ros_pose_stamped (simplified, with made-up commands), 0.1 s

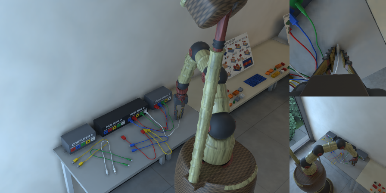R 587 -266 20, 1 0 -100, -48 -88 0, 22. Base. Camera -592 879 1423, 65 -46 -61, -57 -82 3
pose: {position: {x: 0.5873, y: -0.2665, z: 0.0204}, orientation: {x: -0.969, y: 0.248, z: -0.003, w: 0.001}}
gripper: {position: 0.0221}
base: {forward: 0.0000, left: 0.0000, turn_left: 0.000}

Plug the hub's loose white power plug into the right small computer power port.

pose: {position: {x: 0.5872, y: -0.2665, z: 0.0205}, orientation: {x: -0.969, y: 0.248, z: -0.003, w: 0.001}}
gripper: {position: 0.0061}
base: {forward: 0.0001, left: 0.0000, turn_left: 0.000}
